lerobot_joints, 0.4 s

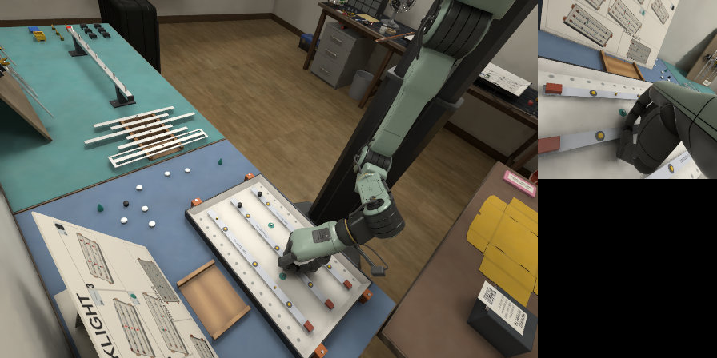R joints -20 7 107 -36 -94 58, 575 61 816, 4 -3 -100, 68 -73 5, 0, tips 22 41 129, 25 68 130, 8 52 81, -13 49 72. Torso joints 623. Base. Camera 975 104 1469, -63 -32 -70, -63 74 23
{"j1.pos": -20.3, "j2.pos": 6.9, "j3.pos": 106.7, "j4.pos": -35.9, "j5.pos": -94.4, "j6.pos": 58.1, "grip.pos": 0, "thumb_x.pos": 22.0, "thumb_y.pos": 40.5, "thumb_z.pos": 128.6, "index_x.pos": 25.0, "index_y.pos": 67.8, "index_z.pos": 130.3, "middle_x.pos": 8.4, "middle_y.pos": 52.4, "middle_z.pos": 81.1, "ring_x.pos": -13.3, "ring_y.pos": 49.5, "ring_z.pos": 72.1, "t1.pos": 622.6, "forward.pos": 0.0, "left.pos": 0.0, "turn_left.pos": 0.0}

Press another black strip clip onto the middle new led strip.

{"j1.pos": -20.3, "j2.pos": 6.9, "j3.pos": 107.0, "j4.pos": -36.0, "j5.pos": -94.7, "j6.pos": 57.9, "grip.pos": 1, "thumb_x.pos": 22.0, "thumb_y.pos": 39.4, "thumb_z.pos": 128.8, "index_x.pos": 24.9, "index_y.pos": 69.0, "index_z.pos": 130.5, "middle_x.pos": 8.4, "middle_y.pos": 52.4, "middle_z.pos": 81.0, "ring_x.pos": -13.3, "ring_y.pos": 49.5, "ring_z.pos": 72.0, "t1.pos": 622.4, "forward.pos": -0.2, "left.pos": 0.0, "turn_left.pos": 0.0}
